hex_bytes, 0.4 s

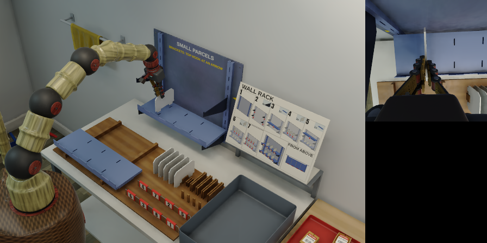R -102 1196 1817, 18 96 20, 75 0 -66, 3. Camera 1425, 0 60 80, 100 -1 0

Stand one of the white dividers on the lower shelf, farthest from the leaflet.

7DE804871800800800FFE
